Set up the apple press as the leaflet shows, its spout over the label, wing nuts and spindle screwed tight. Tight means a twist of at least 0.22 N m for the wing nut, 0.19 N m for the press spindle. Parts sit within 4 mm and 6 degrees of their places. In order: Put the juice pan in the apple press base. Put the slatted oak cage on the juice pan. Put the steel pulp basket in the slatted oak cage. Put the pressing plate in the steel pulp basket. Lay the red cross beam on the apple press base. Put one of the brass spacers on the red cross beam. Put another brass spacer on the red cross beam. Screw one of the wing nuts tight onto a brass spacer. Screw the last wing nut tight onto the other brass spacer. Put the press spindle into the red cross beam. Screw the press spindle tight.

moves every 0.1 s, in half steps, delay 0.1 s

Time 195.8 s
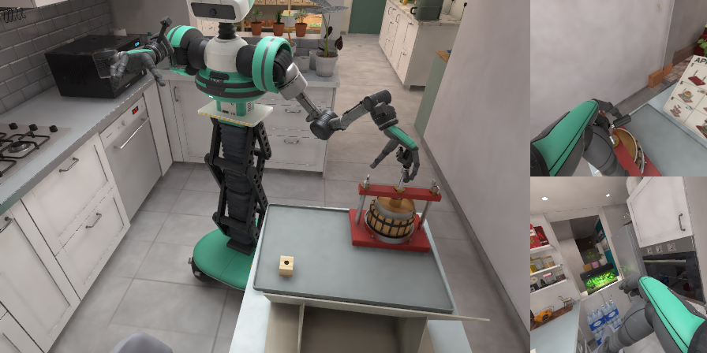C536 R415575468534544417419468450096t515488623i521606624m504606625r487607622l472604602e350593562 L596636445484590460408500539075t505523617i524411626m507455563r490457556l478458550e557647538

L486500597
L547502581
L586504546e514490520
L596506486e537474485
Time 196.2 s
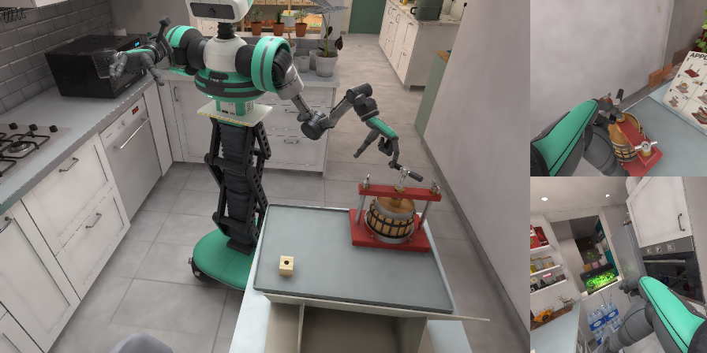C536 R414575469534544417419468450096t515488623i521606624m504606625r487607622l472604602e350593562 L596636461484590460408501539074t505523617i525414626m507455563r490457556l478458550e554650547

L582506439
L541504417
L499502422
L472498440
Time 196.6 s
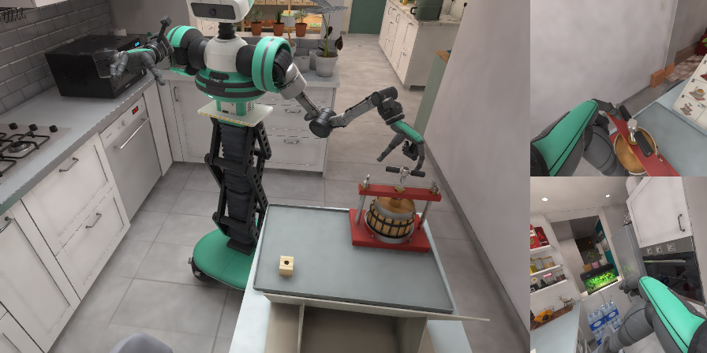C536 R415575468534544417419468450096t515488623i521606624m504606625r487607622l472604602e350593562 L609638448483590460408500540074t505523617i524414626m507455563r490457556l478458550e561644538

L462498462
L465498480
L468498487
L472498490
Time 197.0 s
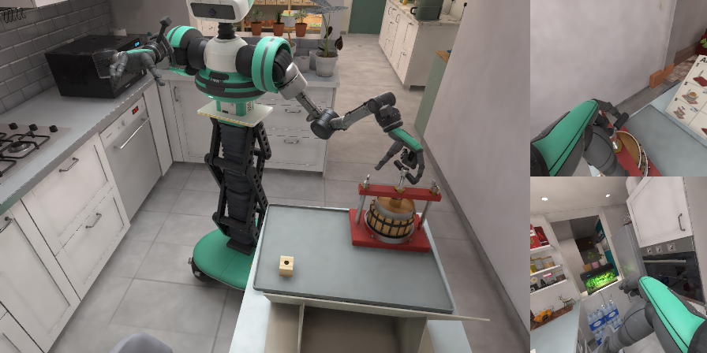C536 R415575469534544417419468450096t515488623i521606624m504606625r487607622l472604602e350593562 L603638443484590460408500538077t505523617i522408625m507455563r490457556l478458550e560644535

L473498491
L479498493i502505501
hold
Li502507501
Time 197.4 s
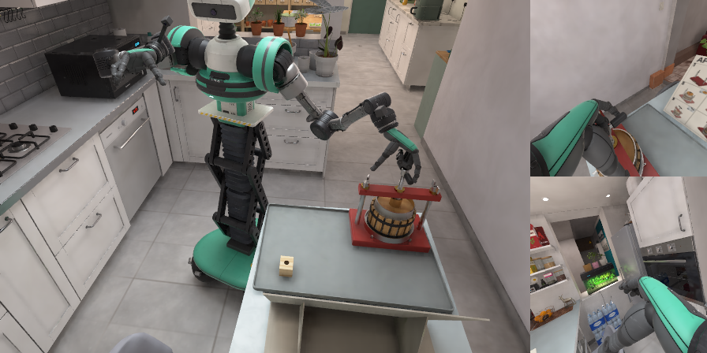C536 R415575469534544417419468450096t515488623i521606624m504606625r487607622l472604602e350593562 L601638442484590460407500538079t505523617i522404625m507455563r490457556l478458550e560644535

hold
hold
L501494496500504500500t509485507i495497501m499501508r500502507l501502507
L509488497500506500500t510489506i495489499
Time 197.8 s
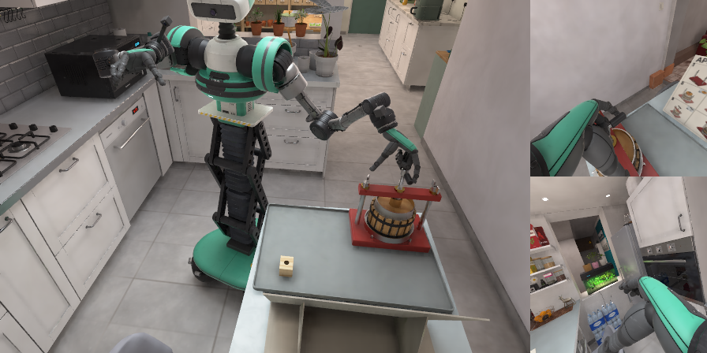C536 R415575469534544417419468450096t515488623i521606624m504606625r487607622l472604602e350593562 L600638442484590460408500538078t506523618i521404625m507455563r490457556l478458551e560644535

L507472498i495488497m500500507
L499456496i497495498m500501505r500500502e519478487
L480442483r500500502l500500502
L462436470r500500502
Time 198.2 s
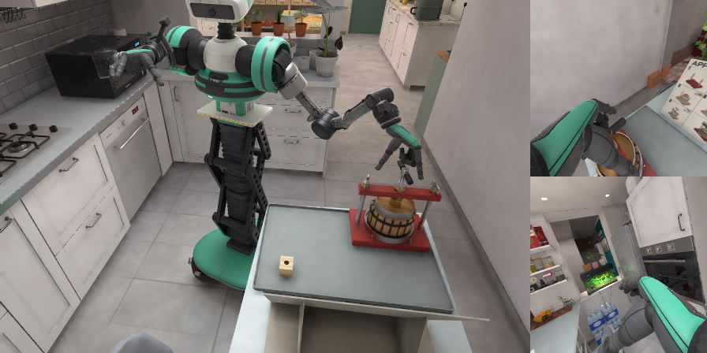C536 R414575469534544417419468450096t515488623i521606624m504606625r487607622l472604602e350593562 L600629440483590460409500540072t515512623i515394623m506457574r490459564l479460558e563640531

L448436459
L442440453r500501501
L439442450r500501501
L441446450e517448455
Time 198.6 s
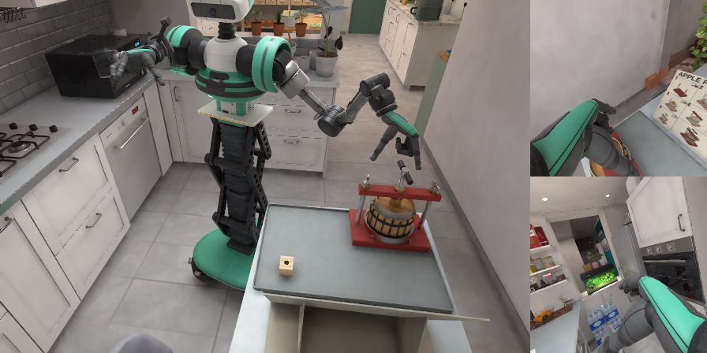C536 R414575469534544417419468450096t515488623i521606624m504606625r487607622l472604602e350593562 L590618432483590461409500541072t515512623i515394623m506457574r490459565l478460559e567631521

L445458456l500501501e515452463
L451472463e510460470
L465492473
L477506482
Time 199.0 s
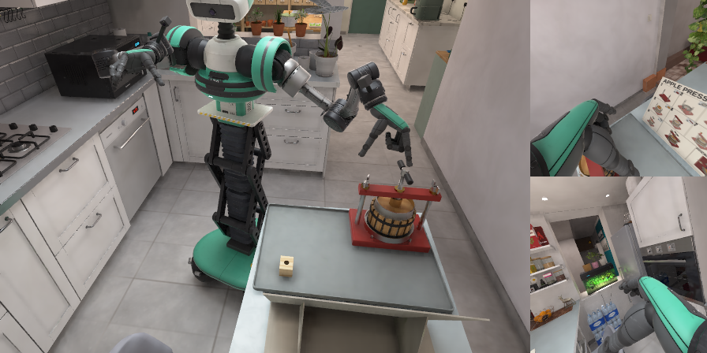C536 R414575469534544417419468450096t515488623i521606624m504606625r487607622l472604602e350593562 L578610422483590461409500540072t515512623i515394623m506457574r490460566l478461560e569623515

L489510490
hold
hold
hold
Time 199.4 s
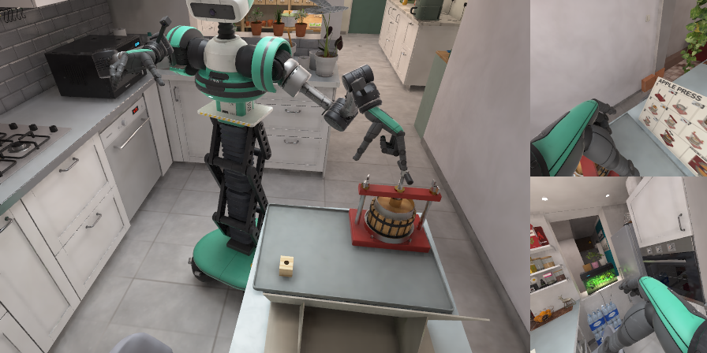C536 R414575469534544417419468450096t515488623i521606624m504606625r487607622l472604602e350593562 L576612420482590461409500541072t515512623i515394623m506457574r490460566l478461560e569623515

hold
hold
hold
hold
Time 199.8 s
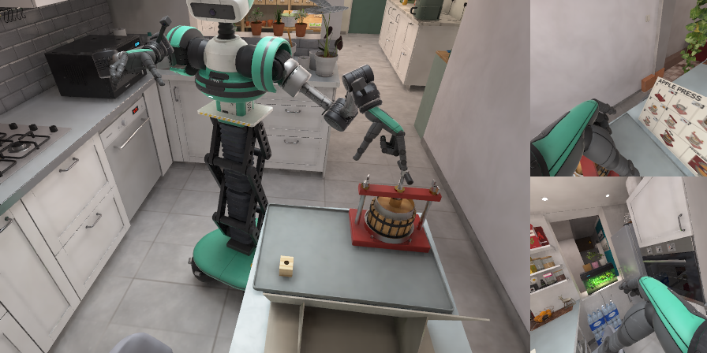C536 R414575469534544417419468450096t515488623i521606624m504606625r487607622l472604602e350593562 L576612421482590460409500541072t515512623i515394623m506457574r490460566l478461560e569623515

hold
hold
hold
hold
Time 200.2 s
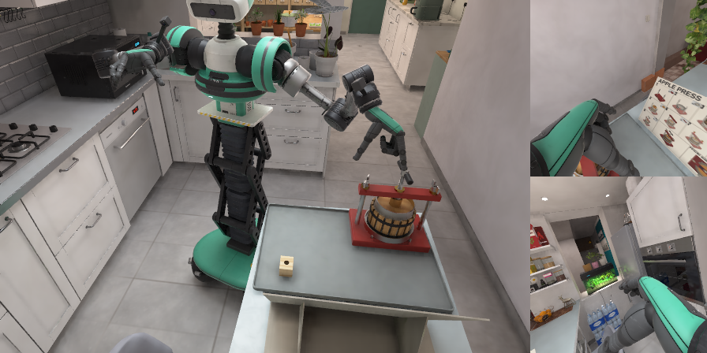C536 R414575469534544417419468450096t515488623i521606624m504606625r487607622l472604602e350593562 L576612420482590460409500541072t515512623i515394623m506457574r490460566l478461560e569623515

done
